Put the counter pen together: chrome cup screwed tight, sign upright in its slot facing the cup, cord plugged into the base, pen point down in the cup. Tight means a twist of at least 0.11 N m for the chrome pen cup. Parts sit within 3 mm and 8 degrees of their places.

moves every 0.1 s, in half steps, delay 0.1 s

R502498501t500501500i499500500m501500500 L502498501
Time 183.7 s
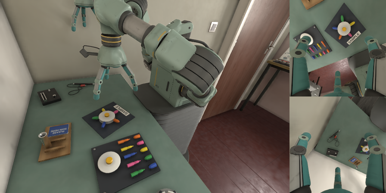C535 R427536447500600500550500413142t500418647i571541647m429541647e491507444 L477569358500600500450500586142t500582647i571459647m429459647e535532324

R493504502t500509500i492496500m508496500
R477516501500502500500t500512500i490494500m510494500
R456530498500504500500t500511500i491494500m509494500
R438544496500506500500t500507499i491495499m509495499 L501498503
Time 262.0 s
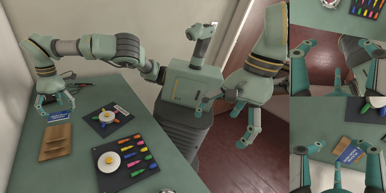C535 R428594354511598485542481411076t500456647i541523647m459523647e491529368 L555559315493600501409493541108t500565647i553470647m447470647e623527328

R611398476460490474500i488497499m512497498 L421424528501522517500t500493500i490505500m510505500
R611400476458490473500i488498498 L421426528501522517500t500492500i490505500m510506500
R611404476458490473500i487498498m513497498 L420430526501520517500t500492500i490506500m510506500
R611412476458490473500 L419438528500522519500t500492500i490506500m510506500
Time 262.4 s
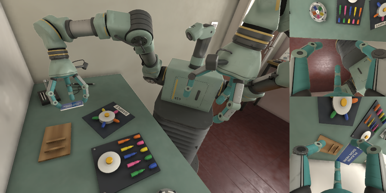C535 R443580350523591467542459419075t500456647i541522647m460522647e500516378 L543549319485599503415485551087t500557647i542475647m458475647e611522334

R614426475458490475500i486498498e551448557 L418452525498522518500t500492500i490506500m510506500
R618446474458490475500m514498498e553458549 L416470525498522518500t500492500i489506500m511506500
R621466473458490475500i485498498e554468539 L413492521498522518500t500489500i489506500m511507500
R623488472456492475500m515498497e553478524 L409514520497520520500t500488500i489507500m511507500
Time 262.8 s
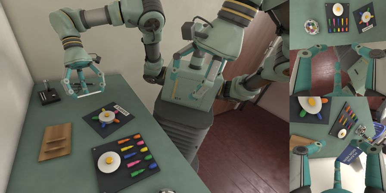C535 R462569345537577448539436433075t500456647i541522647m460522647e510508386 L529541323476597505423478560061t500546647i530483647m470483647e600521338

R626508470455492477500i484498498e548486514 L407534520497522520500t500488500i489507500m511506500
R626524470455494477500m516498497 L408548518497520520500t500487499i495503499m506503499
R621532473456494479500i483498497 L412556517496520520500t500487499i496502499m504502499
R607532477462494481500 L421554516496518518500t500488500
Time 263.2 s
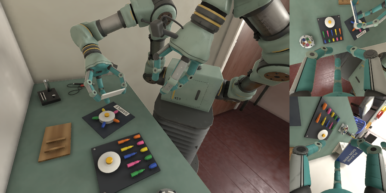C535 R484570339550554432531416456074t500456647i541522647m460522646e517506388 L512548326466594507435471570032t500528646i519489646m481489646e592528335

R584526482469496485500m517498497 L439542513497514514500t500495498i490506496m510506496
R559518488480496491500i482498497 L459528509499510510500t500499500i499501500m501501500
R534510494489498494500 L478514508t500495498i495503498m505503498
R518502497494498498500i481498497m518499497 L492506504t500484494i486508491m514508491
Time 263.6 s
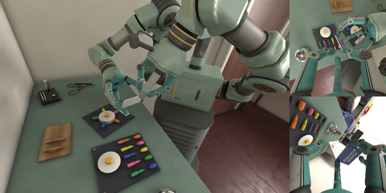C535 R495573336554541426526409468074t500456647i540522647m460522646e519507388 L504554328461592509441468574021t500523646i514492645m486492645e588533332

L499500502t500499501i503498502m497498502
Lt500504503
Ri480497497m519499497
hold
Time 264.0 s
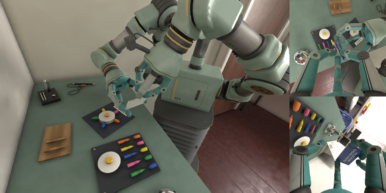C535 R496574336555539426525408470074t500456647i540522647m460522647e519507388 L503554328460591509442468575021t500519646i516491646m484491646e588533332

Ri479497496
Rm520498496 Lm499500500
Ri478497496
hold
L507496504
Ri477497495m521498496
hold
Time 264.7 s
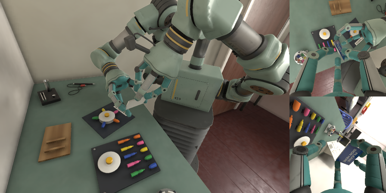C535 R496574336555539426525408470075t500456647i540522647m460523647e519507388 L503554328460591509442468575024t500520647i517490647m483490647e588533332

Ri476497495m522497496
hold
Ri476497495
Ri475497495
Rm523497496 L502504501503500503500
Rm523497495 L499514502506500506500
Ri475497495m524497495 L499524502509500509500
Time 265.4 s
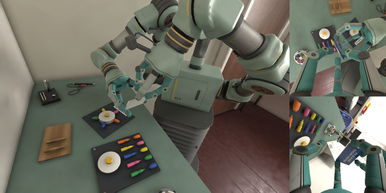C535 R496574336555539426525408470074t500456647i540522647m460523647e519507388 L503554328460591509442467575024t500520647i517490647m483490647e589534331

R504498501i474497495 L498528506509502509500
L497528508
Ri474497494m525496495 L497524509
Ri473496494 L497520509
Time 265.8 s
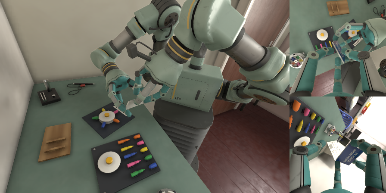C535 R496574336555539426525408470074t500456647i540523647m460523647e519507388 L502559329456589514444461573024t500520647i517490647m483490647e591539326

Rm526496494
L501506504
hold
Ri472496494m527496494
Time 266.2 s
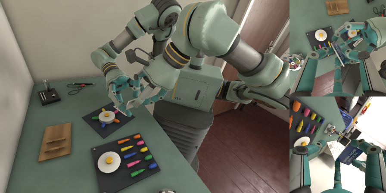C535 R496574336555539426525408470074t500456647i540522647m460523647e519507388 L502561330456589514445461573024t500520647i517490647m483490647e591540325

Lt500499500i499501500m501500500
Lt500495500i495503500m505503500
Ri472496493m528496493
Ri471496493 Lt500495500i495503500m505503500
Rm528495493 Lt500495500i495503500m505503500
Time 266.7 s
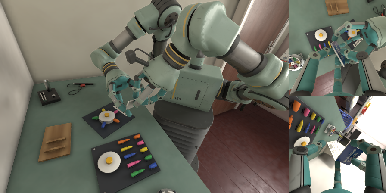C535 R496574336555539426525408470074t500456647i540522647m460523647e519507388 L502561330456589514445461573015t500515647i513492647m487492647e591540325

Rm529495493 Lt500495500i495503500m505503500
Lt500495500i494503500m505503500
Ri470495493 Lt500500499i494504499m501501499
Lt500496498i495503497m505503497
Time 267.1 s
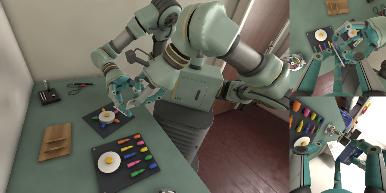C535 R496574336555539426525408470074t500456647i540522647m460522647e519507388 L502561330456589514445461573006t500511648i509494648m491494648e591540325

Rm530495493 Lt500491495i491507493m511507493
Ri469495492m530495492 Lt500485493i487509490m515509490
Lt500485492i486510490m515510490
Rm531495492 Lm513510491
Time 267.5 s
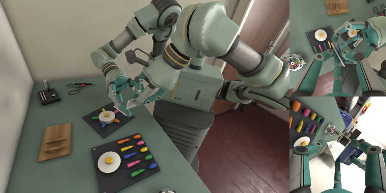C535 R496574336555539426525408470074t500456647i540522647m460523647e519507388 L501562330456589514445461573001t500510646i506495646m494495646e591540325

Lt500487493i485510489m515510490
Ri468495492
hold
Rm532494491
Rt500494500i472498493m528497493
Rt500489500i478501496m522501495
Ri479502496m521501496
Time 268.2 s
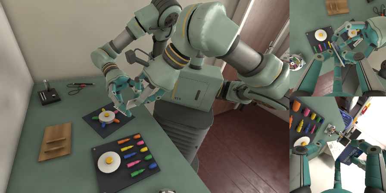C535 R496574336555539426526408470079t500450647i540523647m460523647e519507388 L501561330456589514445461573001t500510646i506495646m494495646e591540325

Ri480502497m520502496
Ri482502497m519501497
Ri483502497m517501497
Ri485502497m516501497
Ri486502498m515501498
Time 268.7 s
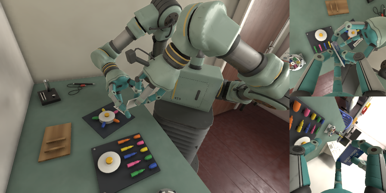C535 R496574336555539426526408470084t500445647i540526647m460526646e519507388 L502561330456588514445461573001t500510646i506496646m494495646e591540326

Ri487502498m513501498
Ri488502499m512502499
Ri490502499m510502499
Ri491502499m509502499
Ri492502499m508502499
Ri493502499m506502499
Ri495502500m505502500
Ri496502500m504502500
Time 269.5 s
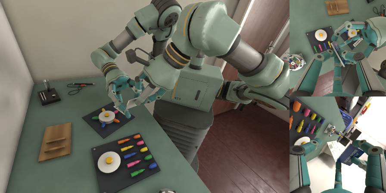C535 R496574336555539426526408470086t500445647i541527646m459527646e519507388 L502561329455588514445461573001t500510646i506495646m494495646e591540326

Ri497503500m503502500
Ri498502500m502502500
Ri499502500m501502500
Ri501502500m499502500
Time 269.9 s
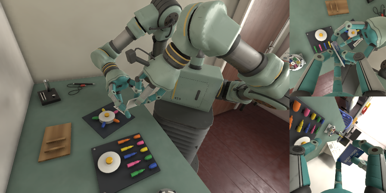C535 R496574336555539426525408470087t500445647i542528647m458527647e519507388 L502561330456588514445461573001t500510646i506495646m494495646e591540326

Ri502502500m498502500
Rm498502500 L501498503
Ri504500500m497500500
Ri504498500m496499500
hold
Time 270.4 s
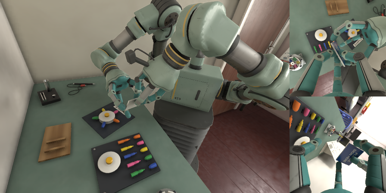C535 R496574336555539426525408470091t500445647i545529647m455529647e519507388 L501562330456589514445461573001t500510646i506495646m494495646e591540326

Ri502499500
hold
hold
R491498516
R481498532e474498508 L506498500
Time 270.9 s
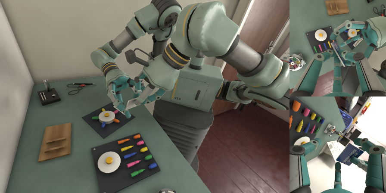C535 R496574336555539426525408470093t500445647i547527647m453528647e518507388 L501561330456589514445461573001t500510646i506495646m494495646e591540326

R470498545e465496511 L519500494500498500500
R470498547e464496513 L537506483499496497500
R478496535 L567512463497494495500
L594518447496492494500e578516463
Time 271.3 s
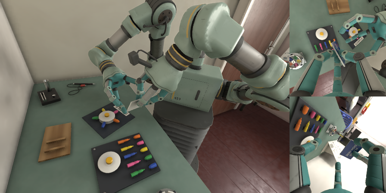C535 R491574343555539426525408470093t500445647i547527647m453528647e513505391 L506562327456589513443462573001t500510646i506495646m494495646e595541324

L614522437496490492500e595520462
L621524435494490492500
L621524435494490492500
L619524434494490492500
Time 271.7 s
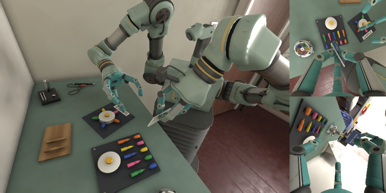C535 R491574343555539426525408470093t500445647i547527647m453528647e512505391 L524567317459591508438466570001t500510646i506495646m494495646e611543318

L619524434494488492500
L619524434495488490500
L619524434495490490500
L619524434495490490500
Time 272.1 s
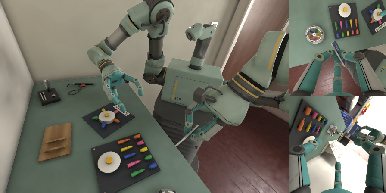C535 R491574343555539426525408470093t500445647i547527647m453528647e512505392 L542571305463593503432471567001t500510646i506495646m494495646e627545316

L619524434494490492500
L619524434494490492500
L611522438494490492500i486510490m514510490
L600520447496490492500
